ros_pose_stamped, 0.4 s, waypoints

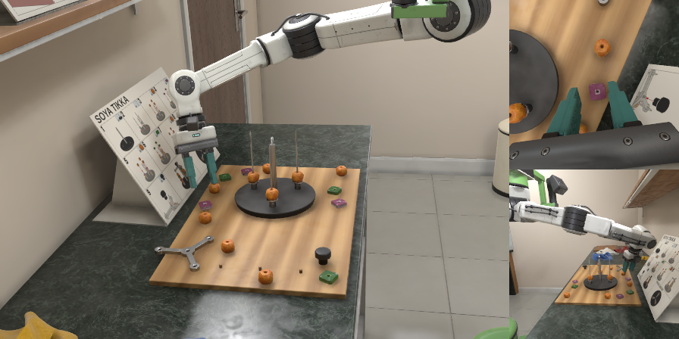R 883 117 900, -21 33 -92, 85 53 -1, 39. Base. Camera 475 1347 1494, 20 -89 -41, -98 -20 -6
pose: {position: {x: 0.8829, y: 0.1168, z: 0.9000}, orientation: {x: -0.477, y: -0.855, z: -0.096, w: 0.178}}
gripper: {position: 0.0392}
base: {forward: 0.0000, left: 0.0000, turn_left: 0.000}

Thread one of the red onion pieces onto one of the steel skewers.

pose: {position: {x: 0.8840, y: 0.1173, z: 0.8487}, orientation: {x: -0.523, y: -0.827, z: -0.109, w: 0.174}}
base: {forward: 0.0001, left: 0.0000, turn_left: 0.000}
